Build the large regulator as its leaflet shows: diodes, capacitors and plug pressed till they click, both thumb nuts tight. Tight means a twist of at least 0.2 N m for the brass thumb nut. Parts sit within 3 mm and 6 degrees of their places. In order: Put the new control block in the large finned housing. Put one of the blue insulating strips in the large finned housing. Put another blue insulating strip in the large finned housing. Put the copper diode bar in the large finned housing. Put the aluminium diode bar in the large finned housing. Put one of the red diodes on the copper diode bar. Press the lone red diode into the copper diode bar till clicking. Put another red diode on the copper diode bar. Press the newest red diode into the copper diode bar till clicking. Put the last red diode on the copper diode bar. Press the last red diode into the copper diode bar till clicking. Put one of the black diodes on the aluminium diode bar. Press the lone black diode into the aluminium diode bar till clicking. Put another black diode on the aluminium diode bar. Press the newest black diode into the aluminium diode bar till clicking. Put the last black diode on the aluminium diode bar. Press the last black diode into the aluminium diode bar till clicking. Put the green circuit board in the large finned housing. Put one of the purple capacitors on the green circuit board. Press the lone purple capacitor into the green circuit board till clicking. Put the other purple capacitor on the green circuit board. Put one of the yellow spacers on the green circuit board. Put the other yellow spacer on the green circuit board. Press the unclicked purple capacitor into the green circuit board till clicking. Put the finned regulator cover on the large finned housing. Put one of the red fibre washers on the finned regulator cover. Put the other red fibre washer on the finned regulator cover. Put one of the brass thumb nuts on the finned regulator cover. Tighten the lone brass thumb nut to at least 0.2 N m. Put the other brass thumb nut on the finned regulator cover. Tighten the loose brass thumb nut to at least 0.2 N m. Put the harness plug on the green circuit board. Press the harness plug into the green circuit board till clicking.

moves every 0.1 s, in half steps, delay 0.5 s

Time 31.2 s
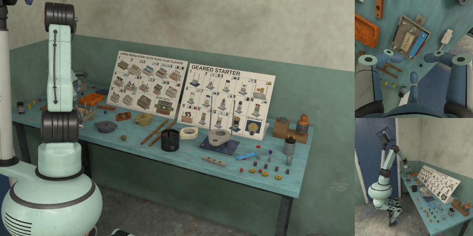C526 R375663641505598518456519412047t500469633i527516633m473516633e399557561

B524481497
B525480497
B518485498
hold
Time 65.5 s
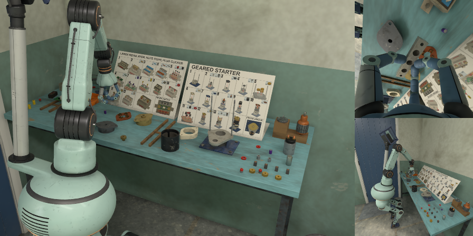C526 R419665636505600506545493589012t500475634i505506633m493506633e421554561

R442552542
R470552524
R489534509
R497512502501500502500
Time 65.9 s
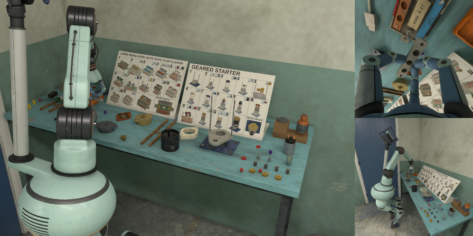C526 R398668652503600504543495590012t500475634i505506633m493506633e413562576

hold
hold
R501510502496500505500
R499518503491500508500
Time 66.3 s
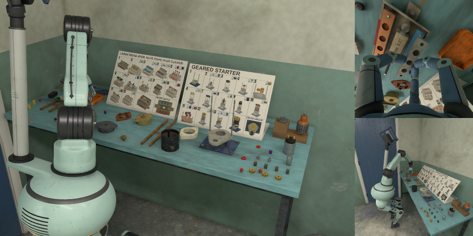C526 R385679661503600504543495590012t500475634i505506633m493506633e406572588

R498518501
R498512501
R499508498499498498500
Rt500509495m506494495
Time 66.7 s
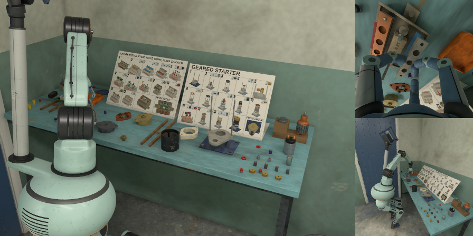C526 R384680661503600505543495590012t500475634i505506633m493506633e405573588

hold
hold
Rt500505498i496496497m503497498
Rt500500501i500499500m501500500
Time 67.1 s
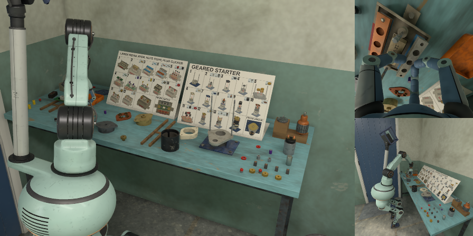C526 R384684662499600500543500590012t500475634i505506633m493506633e406576591

Rt500498500i502501500m498501500
Rt500495500i504502500m496502500
Rt500491499i514507499m487507499
Rt500490500i515507499m486507499
